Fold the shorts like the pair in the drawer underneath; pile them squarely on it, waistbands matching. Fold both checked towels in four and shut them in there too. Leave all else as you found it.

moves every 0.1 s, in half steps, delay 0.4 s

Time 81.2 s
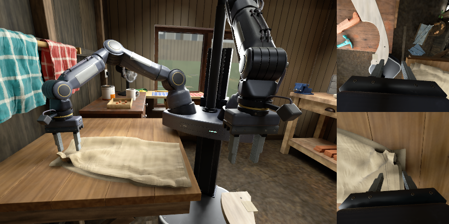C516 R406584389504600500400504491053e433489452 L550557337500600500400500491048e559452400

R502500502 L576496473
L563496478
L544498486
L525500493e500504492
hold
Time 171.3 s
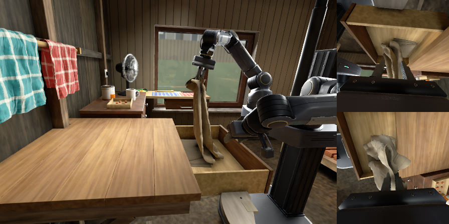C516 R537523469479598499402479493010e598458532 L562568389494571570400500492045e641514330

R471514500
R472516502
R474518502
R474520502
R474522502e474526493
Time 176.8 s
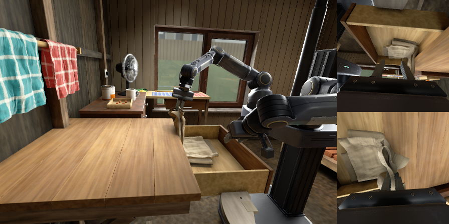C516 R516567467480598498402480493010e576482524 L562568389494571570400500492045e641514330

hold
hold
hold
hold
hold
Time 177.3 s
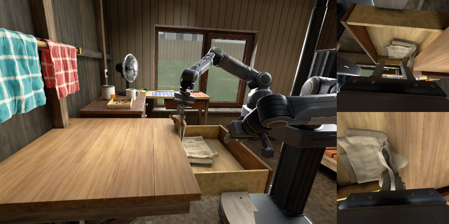C516 R517571467480598498402480493010e576483524 L562568389494571570400500492045e641514330

R502498502
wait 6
L501498506499506506500
L500498510499512513500
L501500514499516516500
L501502516498520521500
L502502518499522525500
L502502520499524525500
L502504520499524525500
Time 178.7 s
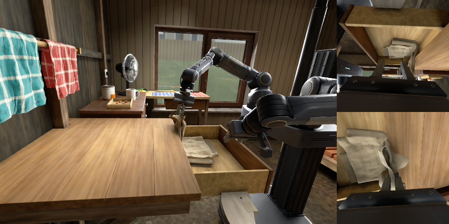C516 R517571467480598498402480493010e576483524 L562568390494571570400492499045e641515329

L503506522499524525497
L502506520499522525500
L503508522499522523500
L503510524499522523500
L503510524499522525500
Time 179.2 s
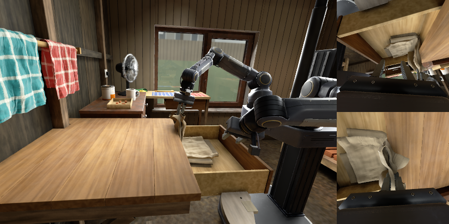C516 R517571467480598498402480493010e576483524 L562570395494570571407470521045e640521329

L503512524499522525500
L503512524499522525500
L504512526497524525500
L504514526497524525500
L504516526499522523500
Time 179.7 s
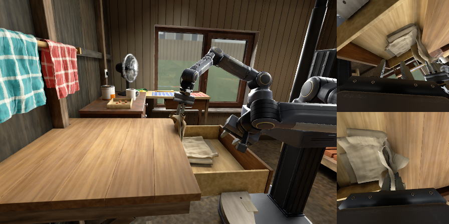C516 R517571467480598498402480493010e576483524 L562572400493569572420453537042e640528330

L504516528499522523500
L504516528499522523500
L504518528499524525500
L504520528499524525500
L504520530499522525500
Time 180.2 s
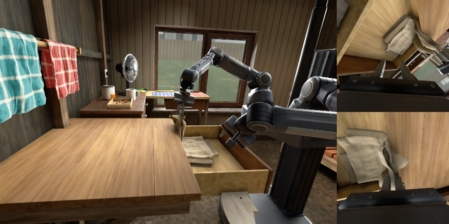C516 R517571467480598498402480493010e576483524 L563577406493568573441438552042e638534331

L506520529499522523500
L506520527499522523500
L504522528499522525500
L504524530499522525500
L505528532498516517500
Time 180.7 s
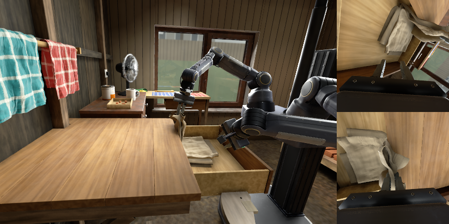C516 R517571467480598498402480493010e576483524 L564583414494567574472428563042e636542333

L506532529498508509500
L509544531
L509554533
L507560533
L507562533
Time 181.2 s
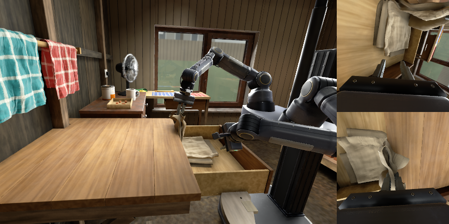C516 R517571467480598498402480493010e576483524 L565589421494567574494426567042e634549336

L508564537
L505562540
L501554543
L499544543e482534529
L499534535
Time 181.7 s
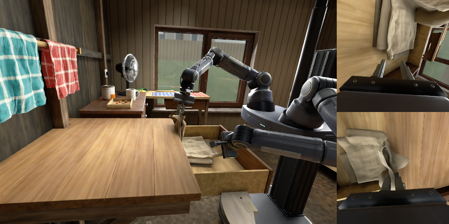C516 R517571467480598498402480493010e576483524 L566604430494567574495426567042e632557341

L500522527
L499510515
hold
hold
L502500502500500500460
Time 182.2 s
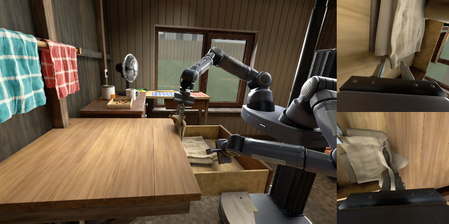C516 R517570467480598498402480493010e576483524 L566617440494567574495426567041e628565347

hold
hold
hold
hold
hold
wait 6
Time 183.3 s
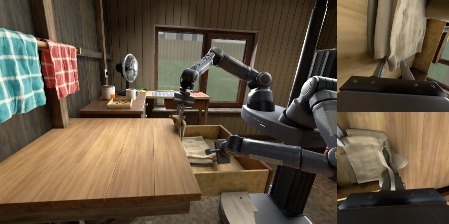C516 R517571467480598498402480493010e576483524 L566618441494567574495426567033e628565347

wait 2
L500498498
L497498495
L492498492
L490498490
L490496490
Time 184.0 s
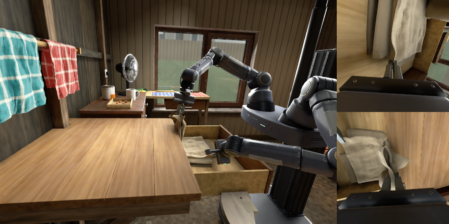C516 R517570467480598498402480493010e576483524 L566618441494567574495426567003e628565347

L490496490
L492498490
L492498490
L490496490
L490496490
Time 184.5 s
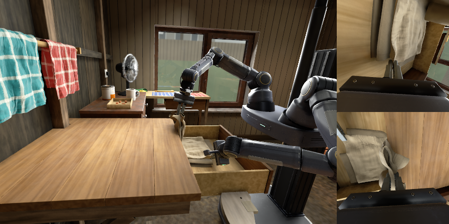C516 R517571467480598498402480493010e576483524 L563617438494567574495426567003e627564347

L489498488
L489498488
L490496490
L492496490
L494498491
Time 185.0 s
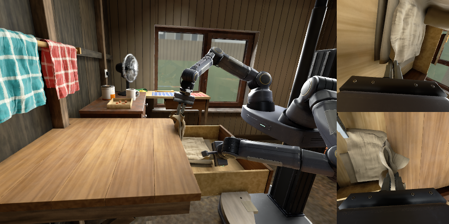C516 R517571467480598498402480493010e576483524 L560617435494567574495426567003e627564347

L494498493
hold
hold
hold
L502498502500500500518
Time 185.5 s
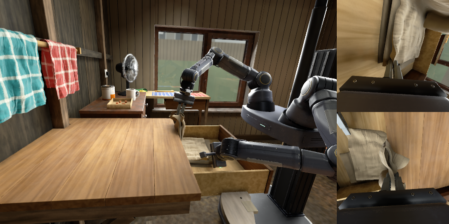C516 R517571467480598498402480493010e576483524 L558617432494567574495426567003e626563347

hold
hold
hold
hold
hold
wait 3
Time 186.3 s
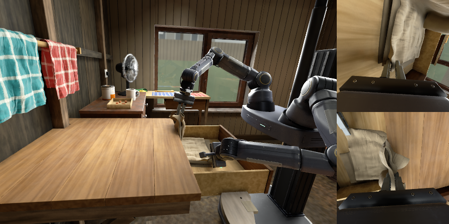C516 R517571467480598498402480493010e576483524 L558616432494567574495426567020e626563347

L501490487
L502478473500500500504
L504462462
L506452462500500500508
L504440464
L505432468500502500503
L502426473
L503422477500500500504e506466482
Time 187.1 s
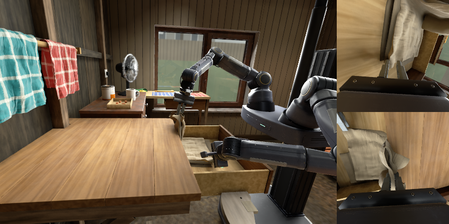C516 R517571467480598498402480493010e576483524 L558611426494567574495426567028e629559343

L504430479
L504442481
L504456479502494491500
L504470481502486483500
L502476481504480479500
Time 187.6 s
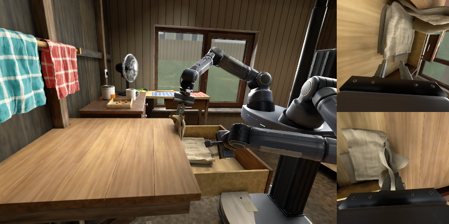C516 R517571467480598498402480493010e576483524 L559593418494567574495426567036e631549337

L502476483503478477503
L502478481503478475500
L504478481502478473500
L502480481502476473500
L502480483503476475500
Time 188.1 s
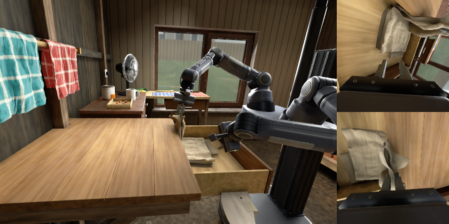C516 R517571467480598498402480493010e576483524 L559582412494566575475427563036e633543334

L502482483503478475500
L502482483503478475500
L502484483503478475500
L502484483502478473503
L502484483502478473500
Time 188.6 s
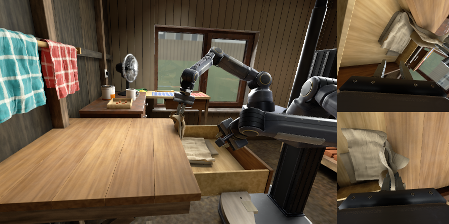C516 R517571467480598498402480493010e576483524 L560577407494566575446435553039e635536332

L501486485503478475500
L501488485503478475500
L503488485503478475500
L503490485503478475500
L501490487502476473500
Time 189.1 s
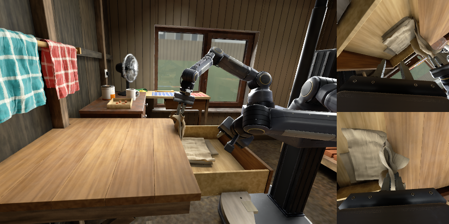C516 R517571467480598498402480493010e576483524 L560574402495565575424448540042e636531331

L501490487503476475500
L501490487503476475500
L501494487503478475500
L502494489502478473503
L500494492502478473500
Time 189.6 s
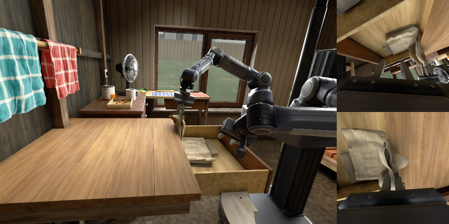C516 R517571467480598498402480493010e576483524 L560571398495565576408468521042e638525330

L500496492501478475500
L501498494502482481500
L503498495501488487500
L502498498501494494500
hold
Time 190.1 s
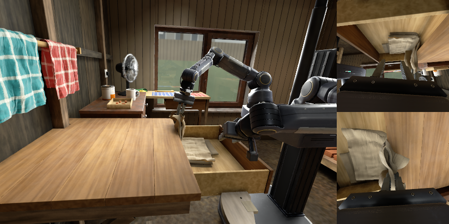C516 R517571467480598498402480493010e576483524 L559570395494564576400491500045e638521330

hold
hold
R507502503498500502500
R511506504499500504500
R517510504499500506500
